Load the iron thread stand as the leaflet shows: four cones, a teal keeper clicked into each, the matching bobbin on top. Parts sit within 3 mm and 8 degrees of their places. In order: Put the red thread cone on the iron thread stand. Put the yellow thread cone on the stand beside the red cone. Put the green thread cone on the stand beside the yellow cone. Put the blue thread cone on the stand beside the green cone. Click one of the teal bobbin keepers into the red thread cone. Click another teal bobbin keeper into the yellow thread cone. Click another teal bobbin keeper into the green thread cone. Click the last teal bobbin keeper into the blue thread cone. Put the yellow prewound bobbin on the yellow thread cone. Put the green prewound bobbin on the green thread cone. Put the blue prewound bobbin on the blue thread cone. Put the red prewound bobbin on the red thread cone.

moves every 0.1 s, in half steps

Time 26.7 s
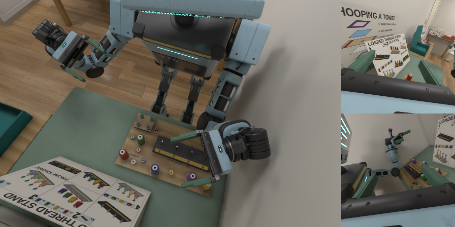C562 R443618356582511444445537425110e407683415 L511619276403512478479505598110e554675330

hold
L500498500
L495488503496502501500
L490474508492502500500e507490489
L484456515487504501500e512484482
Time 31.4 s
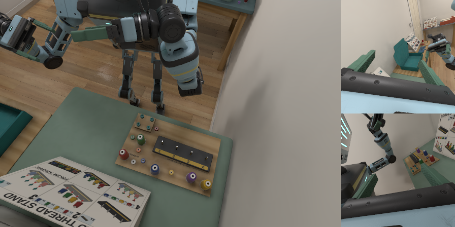C562 R395618379592511464462537415110e346683428 L451575342402505481486553584110e528645362

B494482507
B495486506
B497490505
B498494503
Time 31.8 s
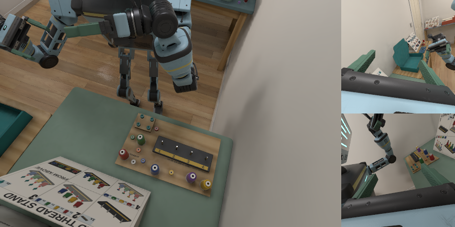C562 R390618381593511466464537414110e341683429 L447575345403505478484553583110e524645366

hold
hold
hold
L500502500
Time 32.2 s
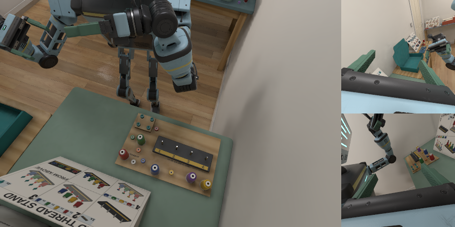C562 R390618381593511466464537414110e340683429 L447575345403505478484553583110e524645367

L497510497505498497500
L492524492512496491500
L489542487520492486500e516494500
L488562483527486482500e524494501
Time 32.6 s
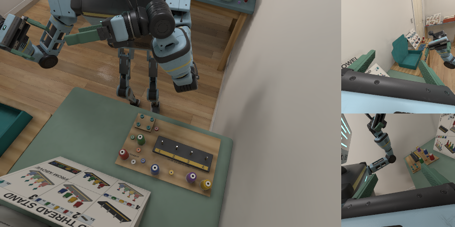C562 R390619381593511466464537414110e340683429 L445581344404513476485547587110e525644367

L491580477534480477500e528494502
L494594474541476474500e532490503
L503608468546470471500e536490504
L514616464548462472500e537490507
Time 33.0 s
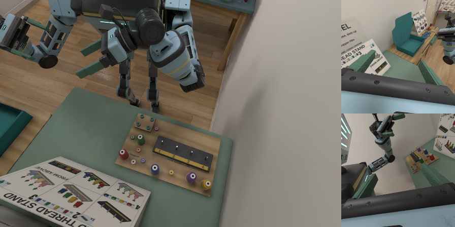C562 R390618381593511466464537414110e340683429 L444601338414539467475524594110e532643367

L529622464546456471500e539490507
L541624464543450473500e541486507
L553624467541446474500e541488509
L562614471536446476500e539490511
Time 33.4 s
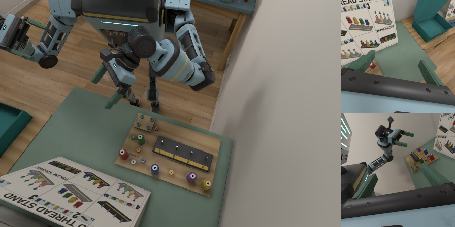C562 R390619381593511466464537414110e340683429 L450624331436564458448504585110e541641369

L567604476532446479500e535488510
L568590481527448482500e532494512
L563576486520454484500e526494510
L554560490513462487500e523492507
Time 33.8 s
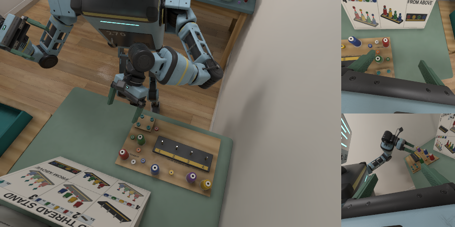C562 R390618381593511466464537414110e340683429 L465646326464581454419498559110e548639371

L543546493510472490500e519496506
L530526497505482495500e511498505
L515512497503492497500e507500504
hold
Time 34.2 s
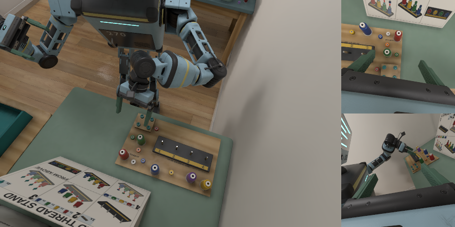C562 R390618381593511466464537414110e340683429 L473654325479586454409500542110e551639372

L498500500500500500500
hold
hold
hold
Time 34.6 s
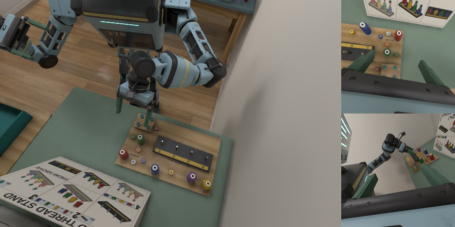C562 R390619381593511466464537414110e340683429 L473654325479586454409500542110e551639372

L496502489500500500460
L489506475500500500460
L483522457500502500460
L478538444500502500460
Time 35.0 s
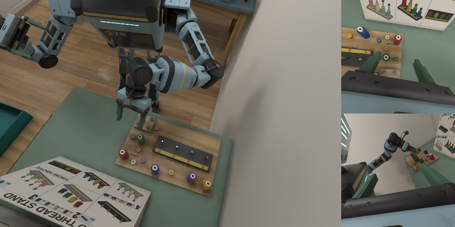C562 R390619381593511466464537414110e340683429 L470658318478586454410500543074e548640371

L476552433500500500473
L473558430500502500500
L474558435
L478550444
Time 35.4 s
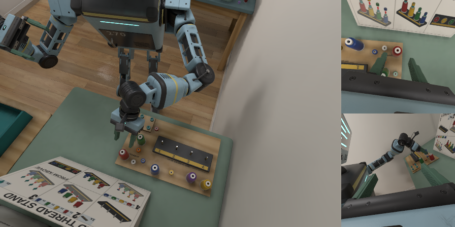C562 R390619381593511466464537414110e340683429 L465670304478587455410500544055e539643369

L485540460
L491528475500500500500
L497514487
hold
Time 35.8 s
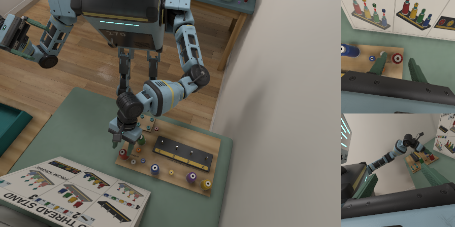C562 R390619381593511466464537414110e340683429 L463675299478587455410500544055e535645368

hold
hold
L498520500
L496542499
L498552502
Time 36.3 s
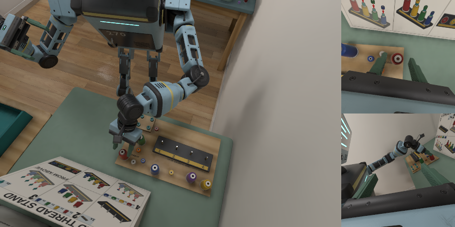C562 R390619381593511466464537414110e340683429 L463679299478587455410500544055e534647369

L500546502
L500532500
L500516500
L500506500
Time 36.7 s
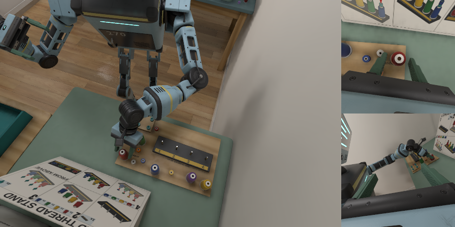C562 R390619381593511466464537414110e340683429 L463686299478587455410500544055e534650370

hold
L500500500500500500460
L500500500500500500460
L500500500500500500460
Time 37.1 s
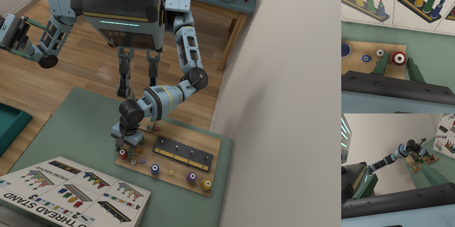C562 R390619381593511466464537414110e340683429 L463686299478587455410500544039e535651370

L500500500500500500461
hold
hold
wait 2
L500482500
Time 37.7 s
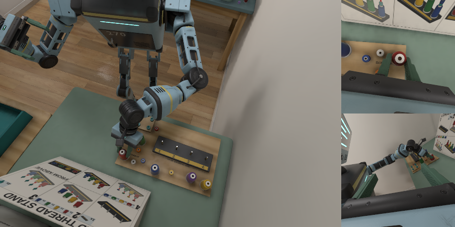C562 R390619381593511466464537414110e340683429 L463686299478587455410500544033e535651370

L504458501
L517434506
L536424512500498500500
L565436521
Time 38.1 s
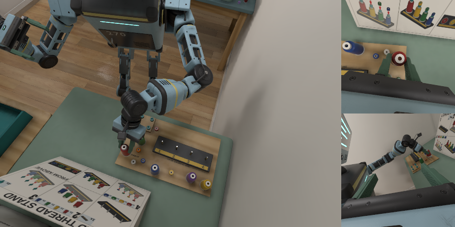C562 R390619381593511466464537414110e340683429 L467674300478587455410500543033e538645369

L588458528500498500500
L601482534500496500500
L605496534
L599504533502498500500
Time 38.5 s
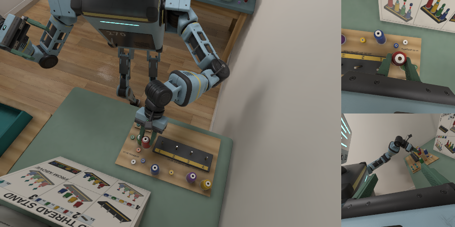C562 R390619381593511466464537414110e340683429 L490668308479586454409500541033e556644376

L592506529502498500500
L567508522
L544510514
L521506507500498500500
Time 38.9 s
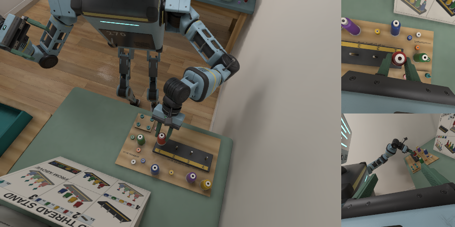C562 R390618381593511466464537414110e340683429 L502670312479586454409500540033e569645385

hold
hold
L500506498
L500512498500500498500
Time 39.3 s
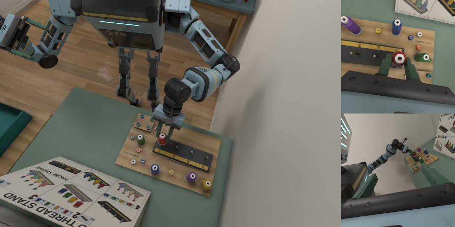C562 R390619381593511466464537414110e340683429 L503670312480586454408500540033e569645386

L500514498
L500514500
L502524500e505504505
L502534500e506508508
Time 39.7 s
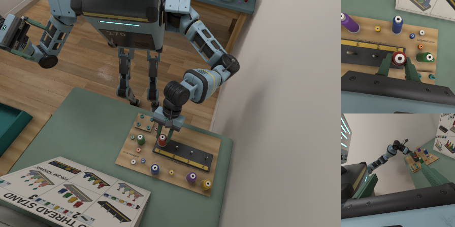C562 R390619381593511466464537414110e340683429 L503675312481587454408501540033e569646386

L500538500e503512507
L500536500
L500526500
L500518502
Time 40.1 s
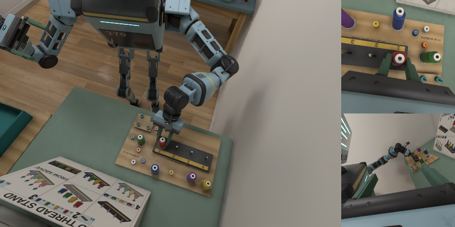C562 R390619381593511466464537414110e340683429 L503682312481587454408500540033e570648387

L500508500
hold
L500502500500500500500
hold
L500502500500500500521
hold
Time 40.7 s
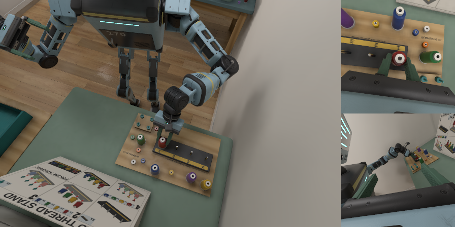C562 R390619381593511466464537414110e340683429 L503682312480586454408500540033e570649388

hold
hold
L498498500
L500482500
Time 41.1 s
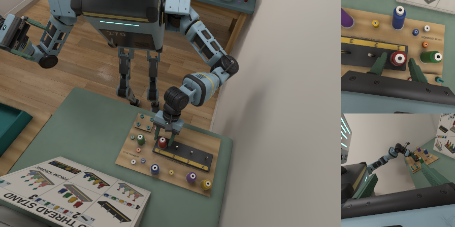C562 R390619381593511466464537414110e340683429 L503683312480587454408500540054e570649388

L502464498
L510442490500498500500
L524432477500494500500
L545442457498492500500
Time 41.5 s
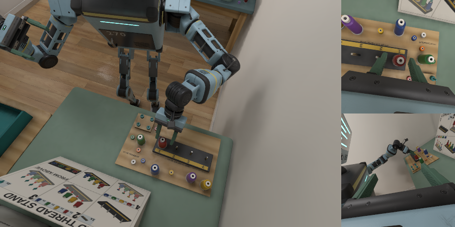C562 R390618381593511466464537414110e340683429 L506671309481586453407500538054e570644386

L565468441498490500500
L575492433500488500500
L575506431500486502500
L578512430498486502500
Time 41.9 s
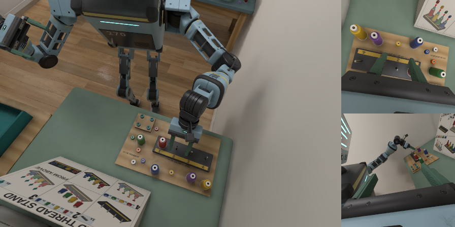C562 R390619381593511466464537414110e340683429 L521668295485586452405500530054e569642384

L578514430496486499500
L578514430496486499500
L576516429498486500500
L571516434498488500500
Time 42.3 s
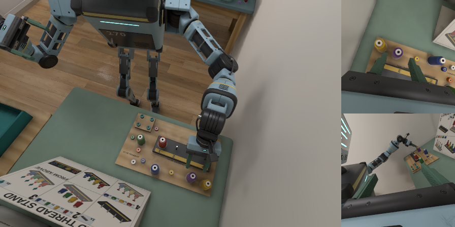C562 R390619381593511466464537414110e340683429 L537671280489586450402499520054e564640380

L563516441498488500500
L549514458
L531512472498494498500
L516508485
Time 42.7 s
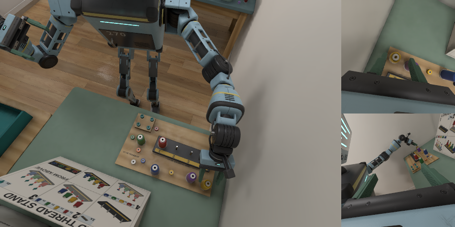C562 R390619381593511466464537414110e340683429 L548674270492585449401499514054e556637375

hold
L500500500498500500500
hold
hold
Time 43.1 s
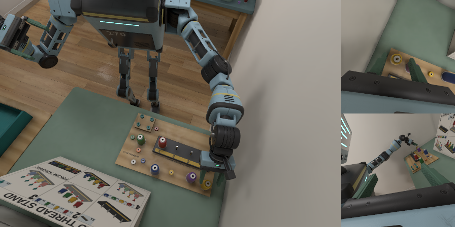C562 R390619381593511466464537414110e340683429 L548675270493585448401500514054e556638375

L500520498500500500493
L500540498
L500552498
L500548500
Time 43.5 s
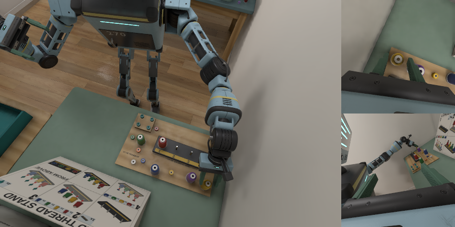C562 R390619381593511466464537414110e340683429 L548682269493585448401500514047e555640375

L500532500
L500516500
L500506500
hold
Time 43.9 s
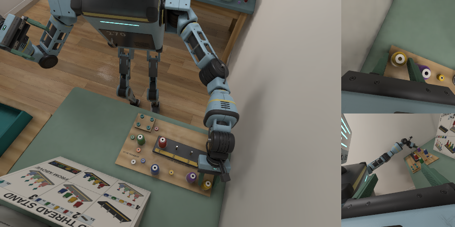C562 R390619381593511466464537414110e340683429 L548686270493585448401500514047e555642375

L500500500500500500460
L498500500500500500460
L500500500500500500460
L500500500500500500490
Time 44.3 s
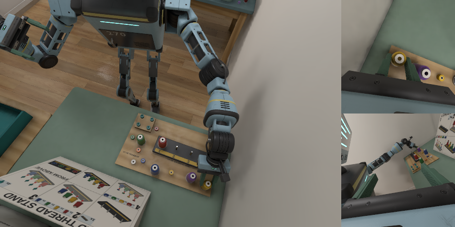C562 R390619381593511466464537414110e340683429 L548686270493585448401500514034e555642375

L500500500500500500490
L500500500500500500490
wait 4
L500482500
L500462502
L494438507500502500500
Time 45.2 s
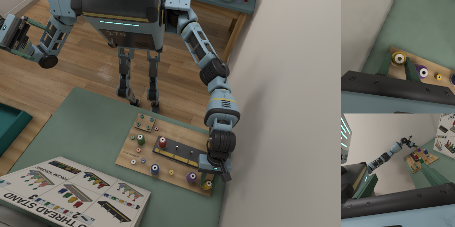C562 R390619381593511466464537414110e340683429 L548683270493585448401500514034e555641375

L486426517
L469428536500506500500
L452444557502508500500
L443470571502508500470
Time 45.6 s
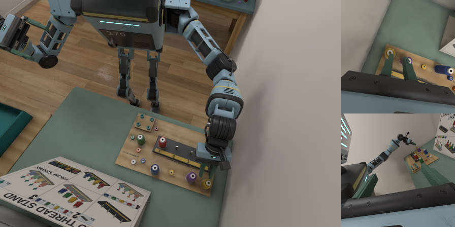C562 R390619381593511466464537414110e340683429 L542668277491585448401501517024e563638379

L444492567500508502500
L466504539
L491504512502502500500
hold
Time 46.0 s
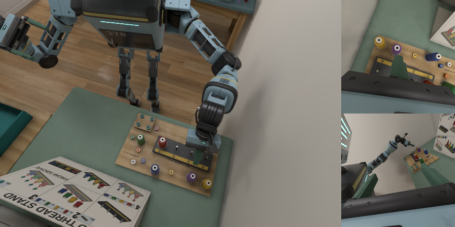C562 R390619381593511466464537414110e340683429 L535667286490585448402501521000e568640383

hold
L508496492500496500540
L519494480500494500540
L531506462500488500540
